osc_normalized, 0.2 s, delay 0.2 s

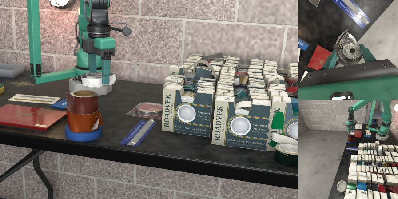R 398 -270 184, 0 0 -100, 98 -18 0, 69. Camera 1363 -1030 512, -67 68 -31, 70 71 3

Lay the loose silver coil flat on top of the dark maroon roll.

[-0.038, -0.030, -0.036, 0.000, 0.000, -0.012, -0.14]
